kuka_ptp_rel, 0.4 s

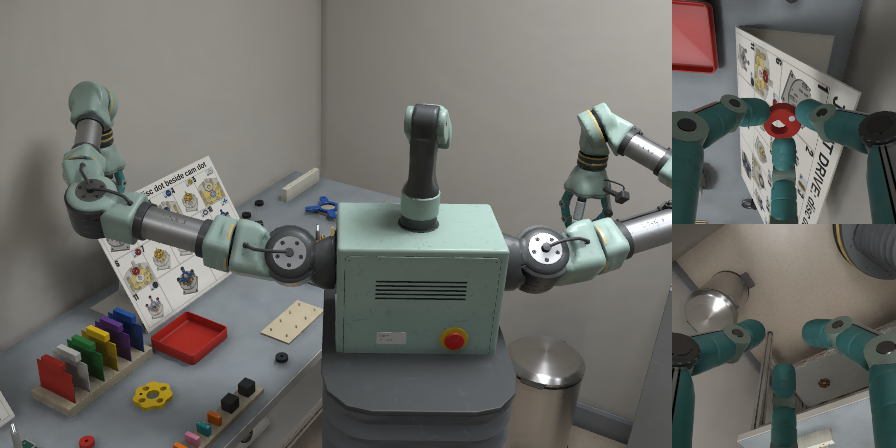R joints 128 78 -103 123 -120 134 88, 332 -391 270, 0 -1 -100, 0 100 -1, 30, tips 0 -23 147, 20 11 146, -20 12 146. L joints 142 80 -120 75 -150 150 25, 356 637 295, -1 1 -100, -7 100 1, 22, tips 0 18 146, 17 -10 146, -17 -10 146. Torso joints 338. Base. Camera -1046 143 1004, 88 0 -47, 0 -100 1

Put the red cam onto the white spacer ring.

R: PTP_REL {A1 0.03, A2 0.02, A3 0.02, A4 0.06, A5 0.00, A6 0.03, A7 0.02}
L: PTP_REL {A1 -12.12, A2 -5.05, A3 11.29, A4 9.43, A5 9.63, A6 -5.73, A7 28.80}
L: GRIP(7.3)
L: SET_index({index_x 1.1, index_y 0.3, index_z 1.1})
L: SET_middle({middle_x 0.5, middle_y -0.5, middle_z 1.0})
